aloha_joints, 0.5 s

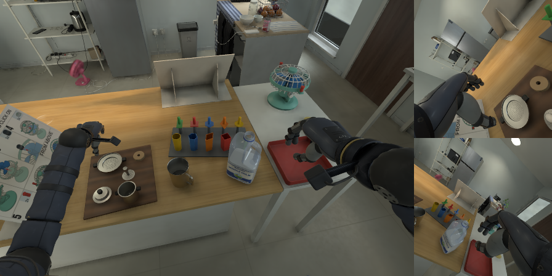R joints 31 42 -27 144 32 -85 38, 458 -138 1254, 34 14 -93, 87 32 37, 20, tips 15 29 124, 24 64 125, 6 65 125, -10 40 66, -21 39 59. L joints 9 30 9 91 8 -57 8, 563 516 1028, 13 29 -95, -94 -27 -22, 82, tips 15 2 124, 21 -95 126, 4 -95 125, -12 -96 122, -28 -97 106. Torso joints 912. Base. Head 10 48. Camera 128 14 1622, 66 12 -74, 17 -99 0
[0.154, 0.528, 0.162, 1.586, 0.137, -0.994, 0.147, 0.85, 0.015, 0.002, 0.124, 0.021, -0.095, 0.126, 0.004, -0.095, 0.125, -0.012, -0.096, 0.122, -0.028, -0.097, 0.106, 0.534, 0.732, -0.464, 2.511, 0.558, -1.487, 0.666, 0.21, 0.015, 0.029, 0.124, 0.024, 0.064, 0.125, 0.006, 0.065, 0.125, -0.010, 0.040, 0.066, -0.021, 0.039, 0.059, 0.912, 0.000, 0.000, 0.000, 0.173, 0.837]

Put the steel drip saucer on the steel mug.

[0.144, 0.520, 0.245, 1.571, 0.042, -1.142, 0.138, 0.86, 0.014, 0.002, 0.124, 0.021, -0.096, 0.126, 0.004, -0.096, 0.125, -0.012, -0.096, 0.122, -0.028, -0.097, 0.107, 0.536, 0.732, -0.463, 2.511, 0.560, -1.489, 0.666, 0.21, 0.015, 0.030, 0.124, 0.024, 0.064, 0.125, 0.006, 0.065, 0.125, -0.010, 0.040, 0.065, -0.021, 0.039, 0.060, 0.911, 0.000, 0.000, 0.000, 0.172, 0.838]
